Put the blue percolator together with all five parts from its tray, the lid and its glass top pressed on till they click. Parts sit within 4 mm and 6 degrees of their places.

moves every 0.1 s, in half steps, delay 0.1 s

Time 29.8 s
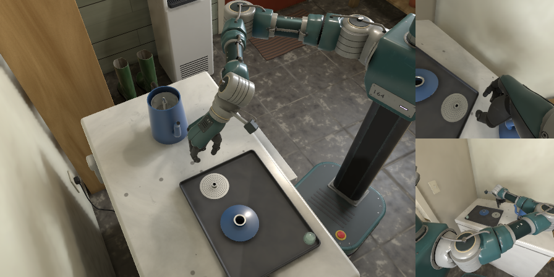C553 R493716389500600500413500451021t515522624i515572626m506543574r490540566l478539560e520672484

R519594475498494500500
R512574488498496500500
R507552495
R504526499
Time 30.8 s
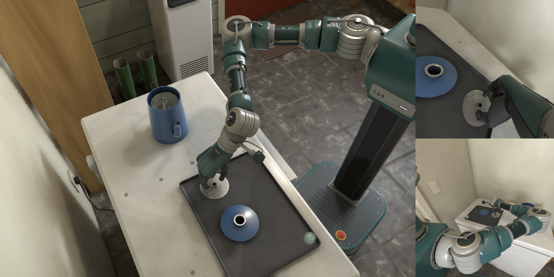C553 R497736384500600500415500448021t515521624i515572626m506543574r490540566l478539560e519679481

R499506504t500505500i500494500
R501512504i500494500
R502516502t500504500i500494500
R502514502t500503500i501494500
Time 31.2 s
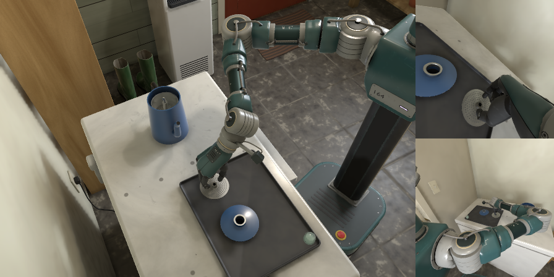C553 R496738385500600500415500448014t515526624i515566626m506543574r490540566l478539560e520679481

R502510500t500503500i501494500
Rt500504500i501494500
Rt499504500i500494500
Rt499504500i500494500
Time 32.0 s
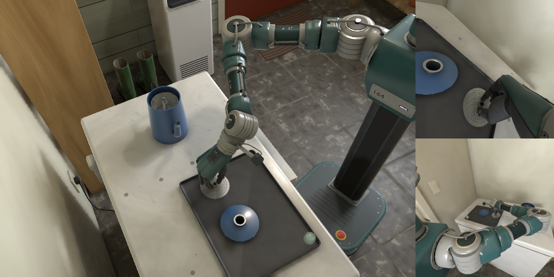C553 R496740385500600500415500448005t515530624i516557626m506543573r490540565l479539559e520679481

Rt501510498m500500497r500500497
Rt501509498m500500497r500500497l500500498
Rm500500497r500500497l500500498
R502496500
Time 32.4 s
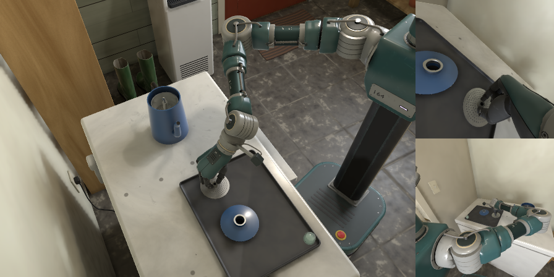C553 R496740385500600500415500448005t515530624i516557626m506543569r490540561l479539556e520679481

R502482500m500500497r500501498l500501498
R502462500
R502434502
R499412508t502509498m500501498r500501499l500501498
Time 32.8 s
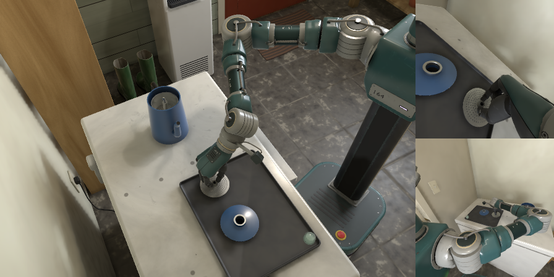C553 R496737385500600500415500448005t515530624i516557626m506544566r490540559l478540554e520678481

R491398517
R485394528500504500500e504460525
R476398540500506500500r500501499e509460530
R468404551502508500500
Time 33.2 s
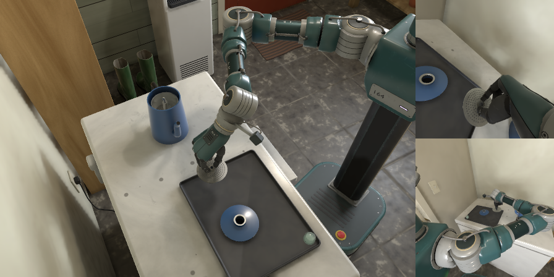C553 R493715389500600499414500449005t515530624i516557626m506545565r490541558l478541552e521669487

R460418564502508500500
R454428573500510500500
R448444584500510500500
R445456588500510500500
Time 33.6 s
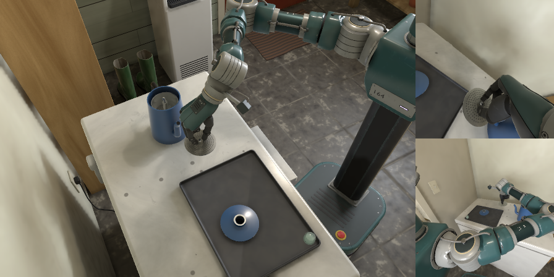C553 R484698403500600500411500455005t515530624i516557626m506545565r490542557l478541552e524666496

R441470591502510500500
R440480593502510500500
R440490593502510500500
R440498593500510502500
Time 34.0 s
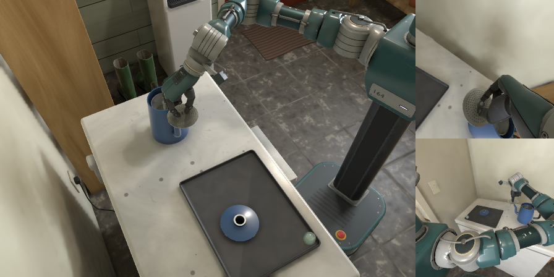C553 R471693422500600500408500461005t515530624i516557626m506545565r490542557l478541552e528667506

R445506588500508502500
R451512578500508500500
R465514557
R479514535500504502500
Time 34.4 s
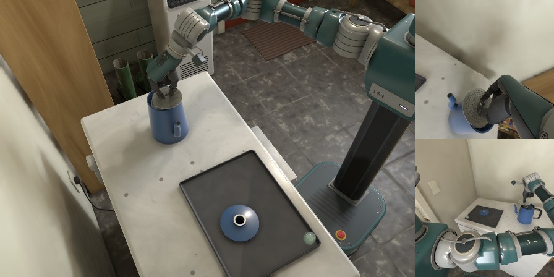C553 R460695439501600500406501467005t515530624i516557626m506545565r490542557l478541552e532668512

R493508515
hold
hold
hold
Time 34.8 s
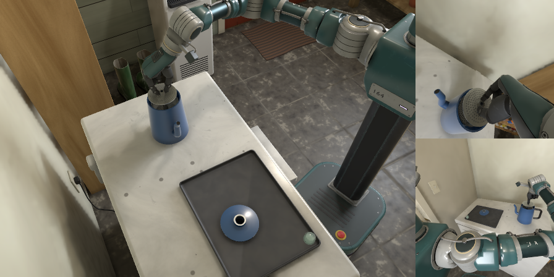C553 R458696442500600500405500468005t515530624i516557626m506545565r490542557l478541552e533668513

hold
R504510501
R506520503
R506524503
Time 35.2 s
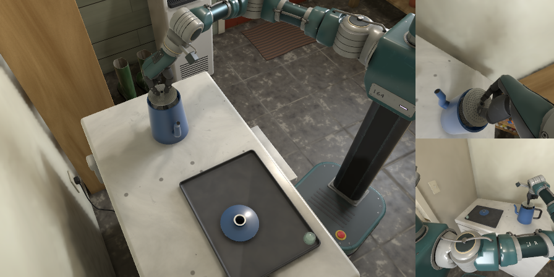C553 R458698442500600500405500468005t515530624i516557626m506545565r490542557l478541552e533668513

R504520501
R502518500
R502518500
R504518501
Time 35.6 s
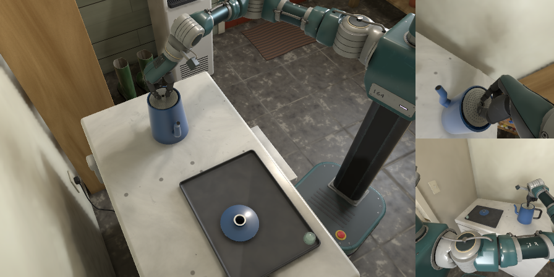C553 R458703443500600500405500468005t515530624i516557626m506545565r490542557l478541552e534669514

R504516499
R504510499
hold
hold
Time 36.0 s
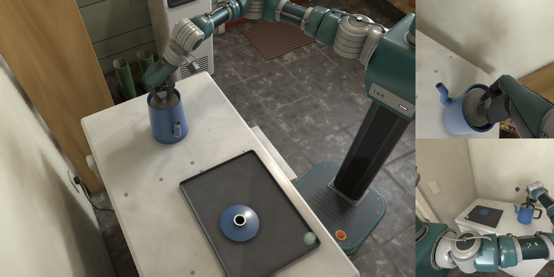C553 R458706443500600500405499468005t515530624i516557626m506545565r490542557l478541552e534670515

R502498500500496500500t501507498i501494498
Rt500502500i500498500
R502498500500496500500t500499500i500501500
R504496499t500499500i500501500
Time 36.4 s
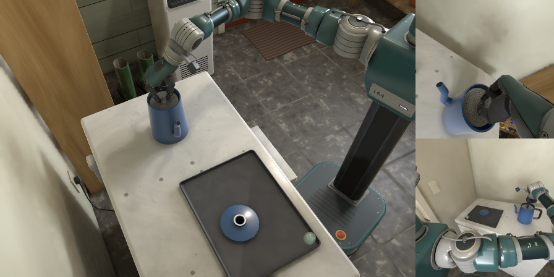C553 R458706443500600500406500466007t515529625i516558626m507545565r490542557l478541552e534670515

R504480501t500498500i500502500
R507462495t500498500i499502500
R520452471t500495500i499507500m500500502r500500501l500499501
R537456444t500490500i499513499m500501503r500499502l501498503
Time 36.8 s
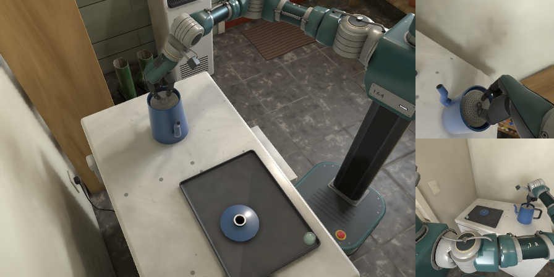C553 R459700441500600500406500465011t515527625i515561626m507545565r490542557l478541552e533669514

R551472422502498500500t500486500i499517499m500499507r500498506l501498503
R559492411502496500500t500486500i500517500l501499505
R562506406500494500500t500492500m500500503r500499504
R562514406500494500500t500498500m500500503l500500503
